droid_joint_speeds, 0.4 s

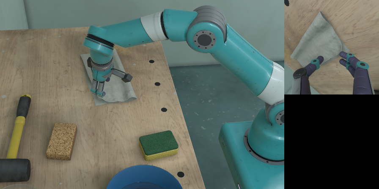R joints 19 45 69 -42 74 -91, 510 -234 59, -4 -33 -94, 50 81 -30, 35, tips 0 -25 122, 10 24 123, -10 24 123. Torso joints 533. Camera 553 650 840, -13 -72 -68, -99 14 4

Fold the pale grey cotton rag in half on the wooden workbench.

[0.16, -0.26, 0.48, 0.45, -0.67, 0.59, 0.66, 0.000, 0.000, 0.000, 0.000, 0.000, 0.000, 0.000, 0.000, 0.000, 0.000]
